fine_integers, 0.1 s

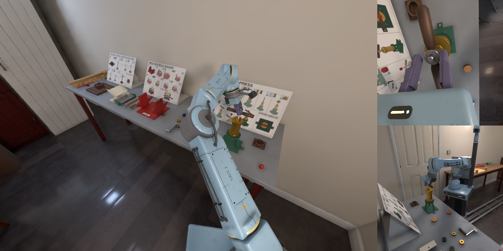R 612 15 245, -20 -43 -88, -91 43 0, 32. Base. Camera 24 195 641, 75 9 -65, 12 -99 0
61209,1482,24539,14501,-22846,3636,3233,0,0,0

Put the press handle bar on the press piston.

61209,1474,24540,14504,-22839,3618,3754,-10,4,-1
